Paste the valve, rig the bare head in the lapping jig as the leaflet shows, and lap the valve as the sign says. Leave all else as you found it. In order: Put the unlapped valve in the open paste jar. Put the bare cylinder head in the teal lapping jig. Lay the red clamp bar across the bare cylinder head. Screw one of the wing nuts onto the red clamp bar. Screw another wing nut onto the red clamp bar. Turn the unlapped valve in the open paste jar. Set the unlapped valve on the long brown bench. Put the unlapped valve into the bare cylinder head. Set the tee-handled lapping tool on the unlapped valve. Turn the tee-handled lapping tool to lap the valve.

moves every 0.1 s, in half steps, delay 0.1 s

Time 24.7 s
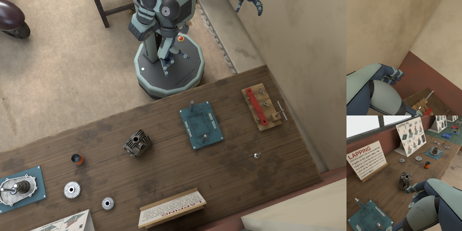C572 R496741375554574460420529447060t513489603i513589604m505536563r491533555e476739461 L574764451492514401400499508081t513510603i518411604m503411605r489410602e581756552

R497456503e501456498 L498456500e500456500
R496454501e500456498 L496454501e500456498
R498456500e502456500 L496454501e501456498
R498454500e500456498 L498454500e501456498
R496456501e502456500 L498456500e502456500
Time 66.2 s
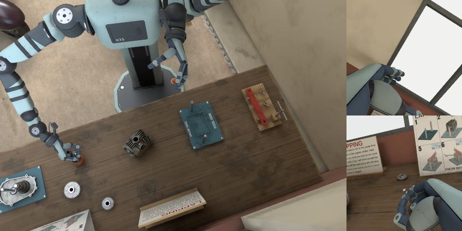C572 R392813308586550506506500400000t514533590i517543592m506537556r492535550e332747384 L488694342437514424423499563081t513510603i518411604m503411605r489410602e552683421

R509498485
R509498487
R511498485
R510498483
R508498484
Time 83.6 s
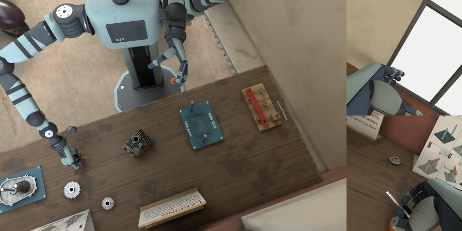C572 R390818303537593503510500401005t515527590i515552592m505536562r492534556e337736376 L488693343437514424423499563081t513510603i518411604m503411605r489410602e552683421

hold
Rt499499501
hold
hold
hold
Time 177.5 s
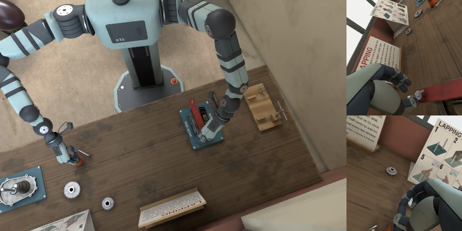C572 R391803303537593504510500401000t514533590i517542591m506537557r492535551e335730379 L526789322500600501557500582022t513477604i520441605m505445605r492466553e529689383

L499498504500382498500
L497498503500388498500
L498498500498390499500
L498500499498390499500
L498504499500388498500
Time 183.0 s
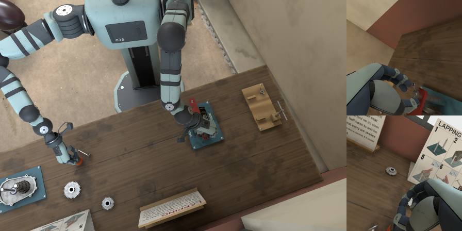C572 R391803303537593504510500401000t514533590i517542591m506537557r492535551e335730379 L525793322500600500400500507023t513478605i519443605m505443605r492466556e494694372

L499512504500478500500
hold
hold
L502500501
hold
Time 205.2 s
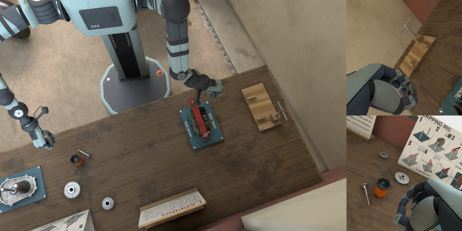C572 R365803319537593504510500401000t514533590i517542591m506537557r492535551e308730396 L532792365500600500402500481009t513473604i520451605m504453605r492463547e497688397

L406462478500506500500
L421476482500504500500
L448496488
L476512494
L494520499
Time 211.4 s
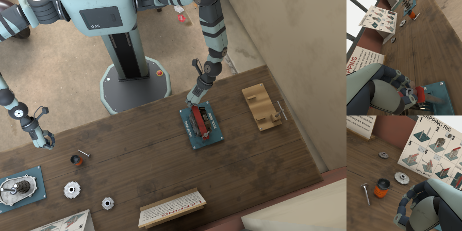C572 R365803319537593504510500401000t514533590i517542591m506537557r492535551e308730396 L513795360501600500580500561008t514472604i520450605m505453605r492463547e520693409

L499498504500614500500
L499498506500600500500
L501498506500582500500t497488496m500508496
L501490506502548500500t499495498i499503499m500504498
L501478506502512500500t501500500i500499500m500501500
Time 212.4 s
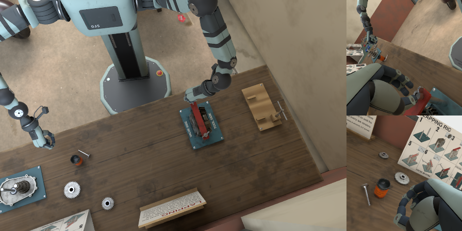C572 R365803319537593504510500401000t514533590i517542591m506537557r492535551e308730396 L513789360500600500597500524011t513473604i521448605m505452605r492464547e519692408

L498496500500376498500t500503501r500502505
L499498502500376498500r500501504
L501498504500376500500
L500498502500384498500e432466484
L500498500500398498500
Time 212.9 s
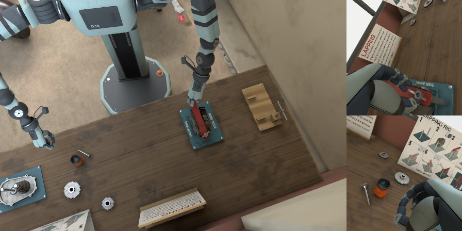C572 R365803319537593504510500401000t514533590i517542591m506537557r492535551e309730396 L513788361500600501520499598023t513478605i520443605m505443606r492466555e512680418

L500498500500406498500e400482453
L500500500500408500500
L500500500500408498500
L500502502500406498500e407518451
L500506502500396498500
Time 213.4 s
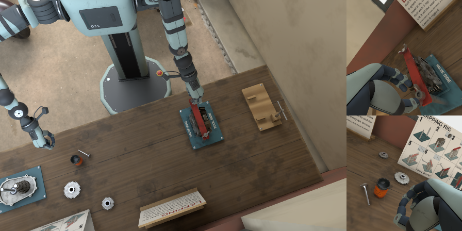C572 R365803319537593504510500401000t514533590i517542591m506537557r492535551e309730395 L513788361500600502439499579023t513478605i520443605m505443606r492466555e486676407

L503512503498388500500
L502524501498390499500
L500532502500404498500
L500528502500436500500
L500518502t499497500i500502500m500503500
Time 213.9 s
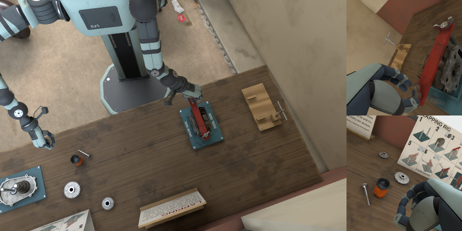C572 R365803319537593504510500401000t514533590i517542591m506537557r492535551e309730396 L512793360500600501400500500023t513478605i520443605m505443606r492466555e473686395

L503508503500518500500t499494500i500505500m500506500
L503502505500556500500
L501498506500592500500t500494500i500505500m500506500
L503498503499610502500t500499500i500505500m500506500
L502500501499606502500i500501500m500506500
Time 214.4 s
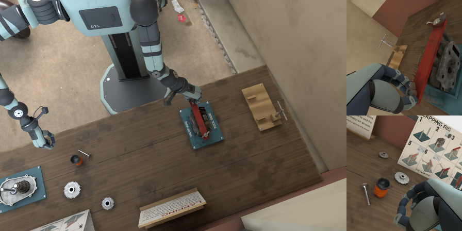C572 R365803319537593504510500401000t514533590i517542591m506537557r492535551e308730396 L512795361500600501406500534012t512473605i520448606m505449606r492466555e477684396

L502500501499596502500t500495499i499503499m500502499e578480530
L500500500500592500500t501489497i499505498m500501498r500500499
L498500500500590500500t501484495i499508498m500502498r500500497
L498500500498588500500t501486495m500503498
L498500500499590502500i499508497m500504498
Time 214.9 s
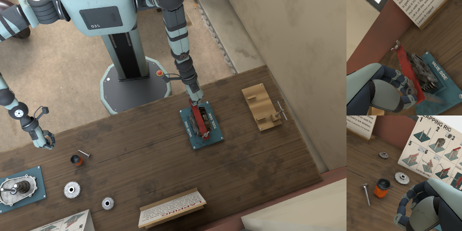C572 R365803319537593504510500401000t514533590i517542591m506537557r492535551e309730396 L513795361501600501455499590009t512472605i520448606m505452605r492466554e496681404

L498500500500598502500t503486496i499509497r500500498
L498498500500606500500t503487496i499508497r500500498
L496498501498614500500r500500498
L496498501498622500500r500500498
L497498503500626500500t503486495r500500498
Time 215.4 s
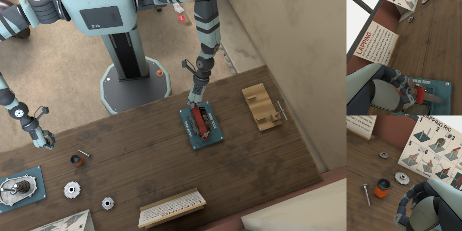C572 R366803319537593504510500401000t514533590i517542591m506537557r492535551e309730396 L513795360501600500541500591008t512471605i520448605m505453604r492466551e518687414

L497498503500624500500t503485495i498509497m500504499r500499498
L497498505500620500500t503483494i498511497
L498498507500610502500i498511496m500505498r500499499
L498498507502594501500t502485495i499511497m500504499r500499499
L498496507502574500500t501491497i499507498m500502499
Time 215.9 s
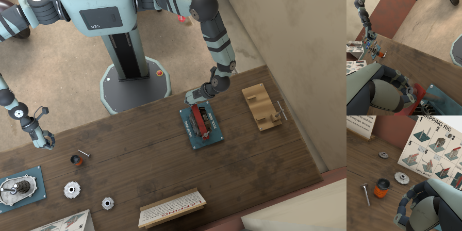C572 R365803319537593504510500401000t514533590i517542591m506537557r492535551e308730396 L513795359500600499600500507008t512471604i520448606m505453605r492465548e519698403

L500486508t501497499i500502499m500501499
L500476508500498500500t501500500i499500500m500499500r500501501
L500464508500446500500t500501500i500499500
L500464508500402500500i500499500m500499500
L501474504500380500500t500502500i500498500m500497500r500500501
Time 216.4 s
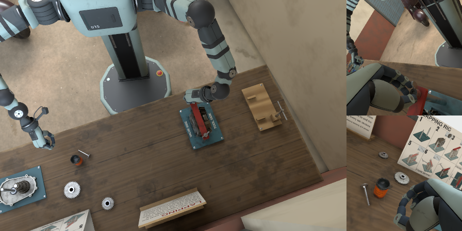C572 R365803319537593504510500401000t514533590i517542591m506537557r492535551e308730396 L513791360500600499599500489009t513471604i520447606m505452605r492465548e517698401

L500488502502376500500t500505500i500496500m500493500r500500503
L500496500502376500500t500506500i500495499m500492500r500501505
L500498500500374498500i500497499r500501505
L500498502500376498500i500499500r500500504
L501498504500378498500
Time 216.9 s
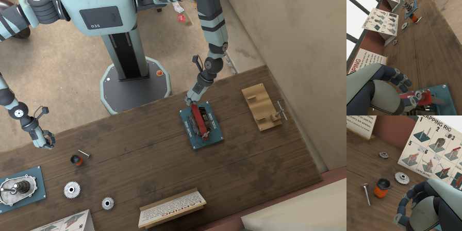C572 R365803319537593504510500401000t514533590i517542591m506537557r492535551e309730396 L513788360500600501545499589022t513477605i520442605m505444605r492467554e514681418

L501498504500388498500t500501500m500499500e429468480
L500498502500400498500
L500498500500406498500
L500500500500410498500
L498500500500410498500e397508449
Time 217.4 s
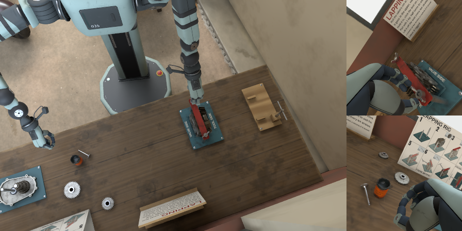C572 R365803319537593504510500401000t514533590i517542591m506537557r492535551e309730395 L513788361500600501463499593023t512478605i520442606m505443605r492466555e496676411

L498502500500404500500e419520454
L502506501498392500500
L503516503498386499500
L502528501500392498500
L500532500500414498500
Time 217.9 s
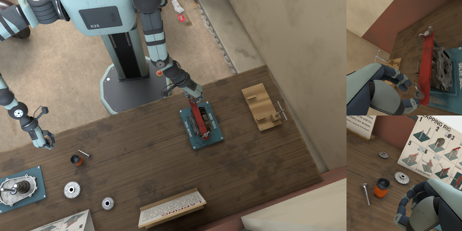C572 R365803319537593504510500401000t514533590i517542591m506537557r492535551e309730396 L513790361500600501404499529023t512478605i520442606m505443605r492466555e474681399

L502526501500446500500
L503514503500474500500
L501504506500490500500
hold
hold
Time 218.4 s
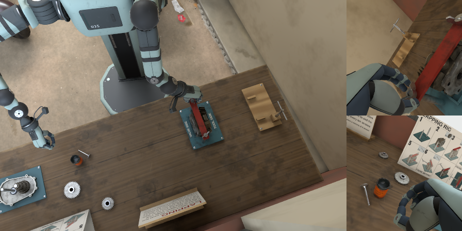C572 R365803319537593504510500401000t514533590i517542591m506537557r492535551e308730396 L513795360500600501401500485023t512478605i520442606m505443605r492466555e473689392

hold
hold
hold
L504500501
hold
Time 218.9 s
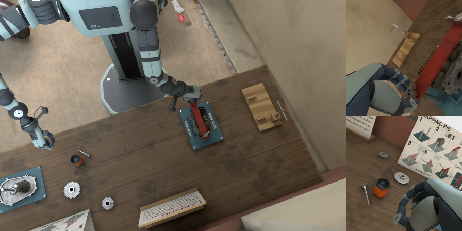C572 R365803319537593504510500401000t514533590i517542591m506537557r492535551e308730396 L512795360500600501401500485023t512478605i520442606m505443605r492466555e473689392

hold
hold
L500500502500528500500t500497500i500504500m500503500
L503500503499560502500t500495500i500506500m500505500
L503500503499590502500t500495500i500506500
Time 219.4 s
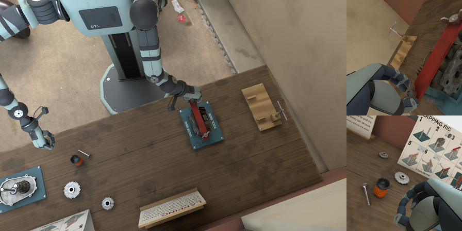C572 R365803319537593504510500401000t514533590i517542591m506537557r492535551e308730396 L512795360500600501400500498021t513477605i520444606m505444605r492466555e473689392

L503500503499608502500t500495500i500507499m500505500
L503500503500608500500t500501500i500502499m500505500
L500500502498598500500m500505500e575480529
L500500502500592500500t500501499m500505500
L500500502500588500500m500503500
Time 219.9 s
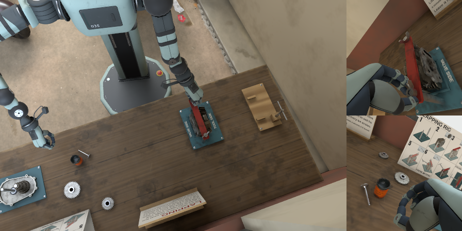C572 R365803319537593504510500401000t514533590i517542591m506537557r492535551e309730396 L513795360500600501441499581014t513476605i520446606m506452605r492466555e489681401

L499500502500588502500t500493499i500504499m500502499
L499500502500590502500t501486496i499507498m499504497r500500498
L499500502499598502500t501481494i499510497m499506496
L499498502498604500500t501488497i499508498m499505498r500500498
L498498500498614500500m500503499r500500498
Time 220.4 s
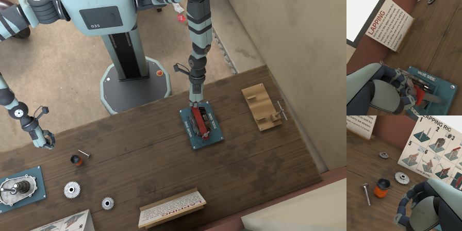C572 R365803319537593504510500401000t514533590i517542591m506537557r492535551e308730396 L513796360500600501510499599008t512471604i520448605m505454604r492466553e512683412

L496498501500622500500t501491498r500500498
L496498501500626500500t501490497r500500498
L497498503500624502500t501488496i499509497m500503498r500500498
L497498505500620502500t501486495m500504498r500500498
L498498507500612500500t501488496m500503499r500500498
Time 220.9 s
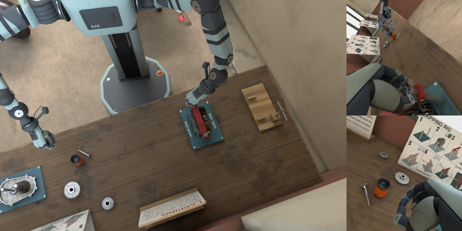C572 R365803319537593504510500401000t514533590i517542591m506537557r492535551e308730396 L513795359500600500592500538008t513471604i520448606m505454604r492466551e520694408

L499498506500596500500t501491497i498507497m500502499r500500498
L499496506500576500500t501493498i499506498m500501499
L500488508502542500500t500497499i500502499m500501499r500499500
L502476508502504500500t500501500i501500500m500500499r500500501
L502466508500450500500m500500499
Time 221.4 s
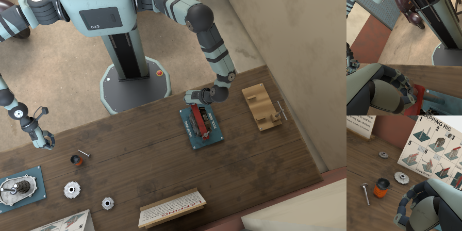C572 R365804319537593504510500401000t514533590i517542591m506537557r492535551e308730396 L513795359500600499597499474009t512472604i520447605m505453604r492465549e516702397

L502464508500406500500t500501500i500499500m500499500
L501472506500380500500t500502500
L500484502500374500500t500504500i499497500m500493501r500500502
L500494500500374500500t500506500i499496500m500491501r500500504
L498498500500376500500i500497500m500492501r500500505
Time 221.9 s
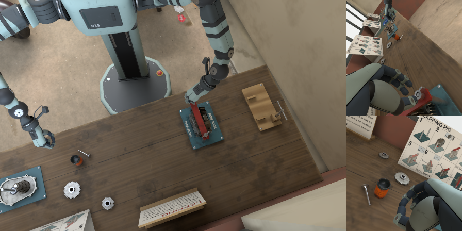C572 R365803319537593504510500401000t514533590i517542591m506537557r492535551e309730396 L513788360500600500574500568017t512475604i520444605m505448604r492466551e518686414

L499498502501376498500i500499500m500495501
L501498504501378498500
L500498502500388498500r500500501e432468482
L500498500498402499500
L500498500498410499500
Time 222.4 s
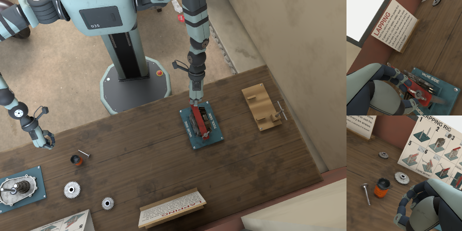C572 R365803319537593504510500401000t514533590i517542591m506537557r492535551e309730395 L513788361500600501488499599023t512478604i520443605m505443605r492466555e508678416

L500500502500410498500
L499500502500410500500e399508451
L498502500500406500500e430518458
L502506501500394500500
L505514503500386498500
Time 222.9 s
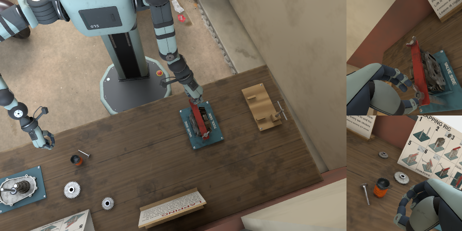C572 R365803319537593504510500401000t514533590i517542591m506537557r492535551e309730396 L512789360500600501420499560023t512478604i520443605m505443605r492466555e484677405

L502524501500392498500
L500532500500408498500
L500528502500438500500
L503516503500476500500t500499501i500503500m500503500
L503506505500522500500t500496501i500505500m500505500
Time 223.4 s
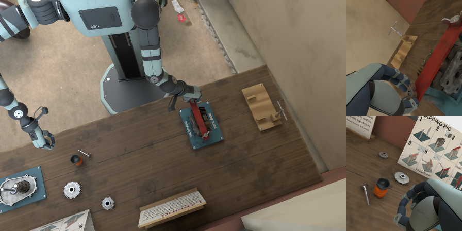C572 R365804319537593504510500401000t514533590i517542591m506537557r492535551e309730396 L512795360499600501401500488023t512478604i520443605m505443605r492466555e475688393

L503502505500560500500i500506500m500505500
L503500503498594500500t500494500i500506500m500505500
L502498501499612502500t500494500i500506500m500505500
L500500502500608502500t500499500i500501500m500505500
L500500502500596502500m500505500
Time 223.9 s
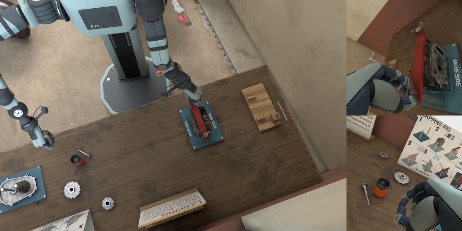C572 R365803319537593504510500401000t514533590i517542591m506537557r492535551e308730396 L513795361500600501416499554013t512474605i521448607m505450606r492466555e478684396

L500502502498590500500t500494498i499506498m500501499e601488541
L500500502498586500500t501487496i499510497m500503498r500500499
L499500502500584500500t502481494i498513496m500505497r500500497
L499500502500588502500t502479493i498513496m500507497
L498498500500598502500t503481493
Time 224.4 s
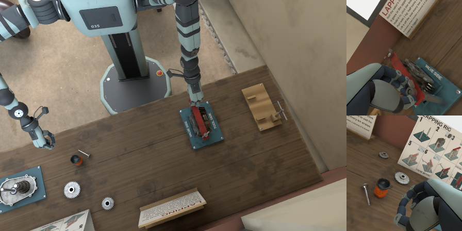C572 R365803319537593504510500401000t514533590i517542591m506537557r492535551e308730396 L513796360501600501477499597008t511472604i521449606m505453605r492466553e504681408

L498498500499606502500t503484495i498511497m500504498r500500498
L496498501498614500500t503487496i497510497r500500498
L496498501498620500500t504486496r500500498
L497498503500624500500t504484495i497512496r500500498
L497498505500626500500t503482493i498513495m499505497r500500498
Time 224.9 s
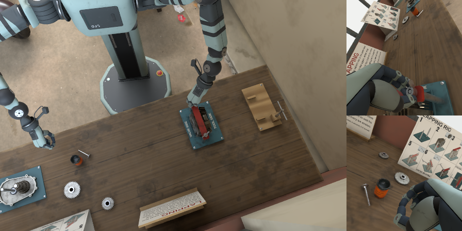C572 R366803319537593504510500401000t514533590i517542591m506537557r492535551e308730396 L513796360500600500568500573008t512471605i520449607m505454604r492466550e521689414

L497498505500620500500r500500498
L498498507500612500500t503482493r500499498
L499498506500594500500t503488496i497511496m500501500
L499496506502574500500t503491497i498509497
L500486508t501497499i499503499r500501500
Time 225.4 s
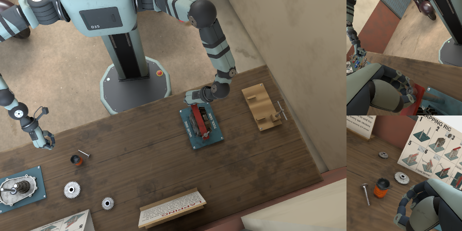C572 R365803319537593504510500401000t514533590i517542591m506537557r492535551e308730396 L513796359500600499598500479007t512471604i521448606m505454604r492465548e517702399

L502476508500498500500t499500500i501500500m500500499r500501501
L502464508500446500500t500500499
L502464508500402500500t500501500i500499500m500499500
L501474506500380500500t500502500m500498500
L500486502500376500500t501504500i499496499m500494501r500500503
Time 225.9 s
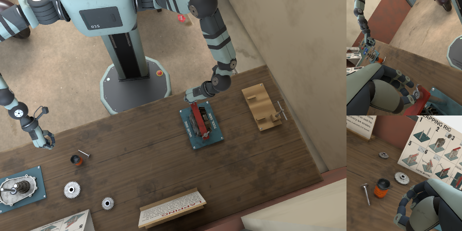C572 R365803319537593504510500401000t514533590i517542591m506537557r492535551e308730396 L513789360500600499595500530009t511472604i522447607m505453604r492466548e519692409

L500494500500374500500t501507500i499495499m500491501r500500505
L498498500502374500500m501491501r500501505
L499500502501376498500r500500504
L500498502500378498500
L500498502500390498500e436468481
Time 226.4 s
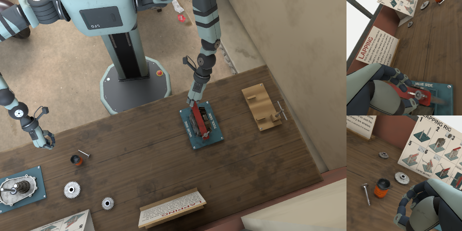C572 R365803319537593504510500401000t514533590i517542591m506537557r492535551e309730396 L513789360500600501525499597023t512478604i521442606m505444605r492466554e515682418

L500498502500402498500r500500501
L500498500500410498500
L500500500500410498500
L498500500500410498500e403508450
L499502502500404498500
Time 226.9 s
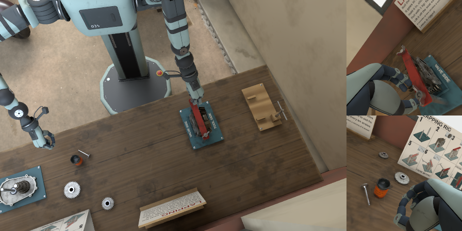C572 R365803319537593504510500401000t514533590i517542591m506537557r492535551e309730395 L513789360500600502443499582023t512479604i521442606m506443605r492466555e492676409

L503506503498394500500
L503516503498388499500
L502526501500392498500
L500530500500410498500
L502526501500442500500
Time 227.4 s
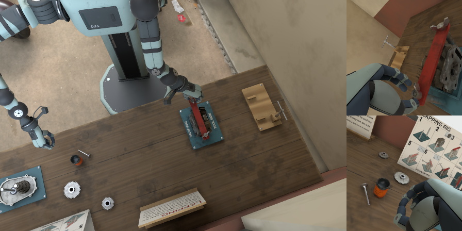C572 R365803319537593504510500401000t514533590i517542591m506537557r492535551e308730396 L513792360500600501400500505023t512479604i521442606m506443605r492466555e474684396

L503516503500470500500
hold
L501500504
hold
hold
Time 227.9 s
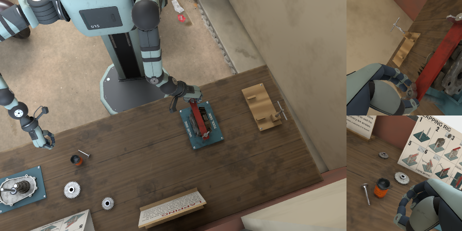C572 R365803319537593504510500401000t514533590i517542591m506537557r492535551e308730396 L513795361500600501401500484023t512479604i521442606m506443605r492466555e474689392

hold
L502500501500528500500i499502499
L503500503499560502500t500496500i499506499m500504500
L503500503499590502500i500505500
L503500503499608502500t500496500m500504500e544472526
